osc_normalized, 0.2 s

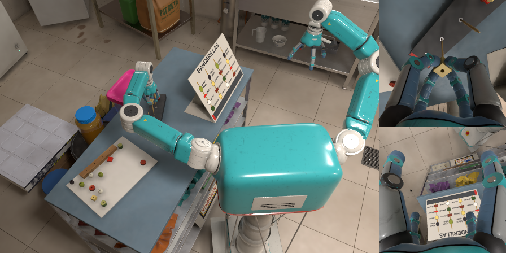R 439 -204 435, 0 0 -100, 0 100 0, 126, tips 0 -73 123, 72 0 123, 0 72 123, -72 0 123. L 500 506 158, 1 -1 -100, 99 -13 1, 15, tips 0 13 122, 14 0 123, 0 -15 123, -14 0 123. Base. Camera -608 288 1313, 62 2 -78, -3 -100 -5

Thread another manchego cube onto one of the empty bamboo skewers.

[0.000, 0.000, 0.000, 0.000, 0.000, 0.000, -1.00, 0.000, 0.000, 0.000, 0.000, 0.000, 0.000, 0.000, 0.000, 0.000, 0.000, 0.000, 0.000, -0.002, 0.002, -0.077, 0.000, 0.000, 0.000, 1.00, 0.000, 0.000, 0.000, 0.000, 0.000, 0.000, 0.000, 0.000, 0.000, 0.000, 0.000, 0.000, 0.000, 0.000, 0.000]
